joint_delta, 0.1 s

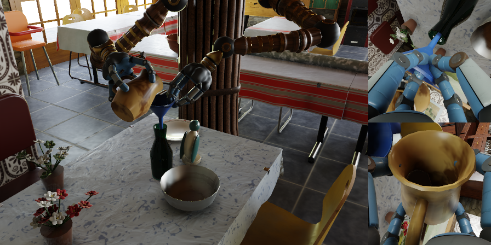R joints -75 -48 103 122 82 -64 30, 625 -482 410, 76 42 -49, 64 -58 50, 125, tips 0 -63 178, 65 2 178, 3 81 179, -78 -1 179. L joints 10 77 -97 106 -119 43 -158, 534 -341 322, 8 -71 -70, -10 69 -72, 8, tips 0 9 177, 13 -1 179, -1 -19 180, -13 -1 179. Torso joints 421. Camera 1661 -555 816, -87 20 -45, 22 98 0

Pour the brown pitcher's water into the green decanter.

R502499499505495501498485t501522495i451489483m486446488r550524486 L500500500501499500500492t500499499i495498498m500508496r505497498
